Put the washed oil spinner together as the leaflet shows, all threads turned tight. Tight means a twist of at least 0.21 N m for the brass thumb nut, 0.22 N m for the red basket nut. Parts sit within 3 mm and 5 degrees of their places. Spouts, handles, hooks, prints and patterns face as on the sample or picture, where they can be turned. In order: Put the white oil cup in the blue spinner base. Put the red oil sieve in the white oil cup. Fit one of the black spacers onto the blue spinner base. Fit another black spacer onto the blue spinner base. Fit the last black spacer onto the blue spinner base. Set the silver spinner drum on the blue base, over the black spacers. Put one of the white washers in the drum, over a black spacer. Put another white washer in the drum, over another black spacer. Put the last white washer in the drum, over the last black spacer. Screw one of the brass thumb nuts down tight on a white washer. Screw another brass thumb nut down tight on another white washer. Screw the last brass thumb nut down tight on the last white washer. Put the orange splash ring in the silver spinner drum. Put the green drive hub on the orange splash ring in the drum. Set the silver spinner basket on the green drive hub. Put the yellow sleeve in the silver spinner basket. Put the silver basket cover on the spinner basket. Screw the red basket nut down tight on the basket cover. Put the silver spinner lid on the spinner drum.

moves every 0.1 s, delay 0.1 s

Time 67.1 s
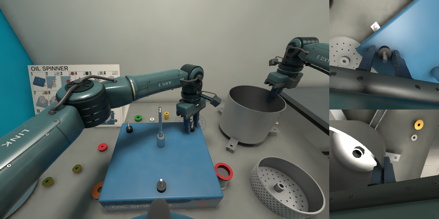C538 R614582370501600500597499525003e608530295 L527598342511599487426499433038e459541307 E498538

R499491499 L500491499
R498483499499500503500 L500479500
R498474498 L499466500
R495466496499502503500 L493464503
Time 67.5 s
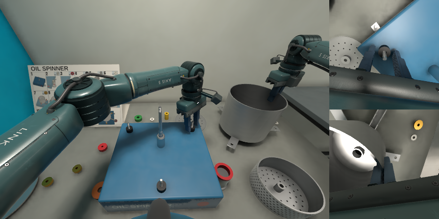C538 R614579370500600500597500526003e607529295 L527594342511599486426499433038e459538307 E498538

R489459493500504503500 L481471510
R478459487500508503500 L468484518
R467463479500512503500 L459497523
R460469475499514503500 L455505526
